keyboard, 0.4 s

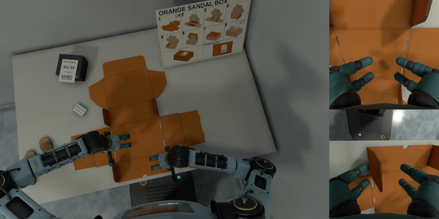R -10 1052 3, -28 96 -6, -94 -29 -20, 65, tips 19 -41 124, 19 40 123, -19 40 123, -19 -41 124. L -199 1058 78, 27 96 5, -94 27 -20, 41, tips 19 29 113, 19 -29 113, -19 -29 113, -19 29 113. Base. Camera 1118, 0 98 22, 100 0 0

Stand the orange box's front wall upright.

R> d14 f1 w3 i3 l13 x1 L> d13 f53 w26 k2 j12 x1
